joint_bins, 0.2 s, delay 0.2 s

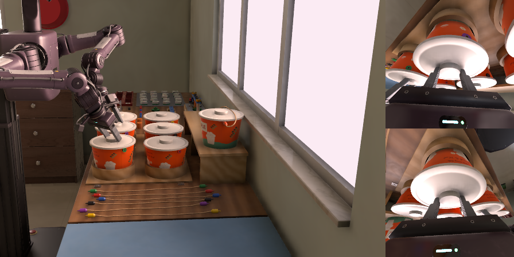R joints 98 106 -104 129 -55 11 64, 389 -316 153, 37 44 -82, -77 64 0, 49. L joints 103 7 -105 119 -60 -29 159, 387 -116 153, 45 -37 -82, 63 77 0, 49. Torso joints 703. Base. Camera 518 -1900 644, 10 95 -28, 99 -10 2

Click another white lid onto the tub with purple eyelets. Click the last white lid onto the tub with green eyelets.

127 127 128 127 128 128 127 159 127 128 127 128 129 127 127 159 128 128 128 128
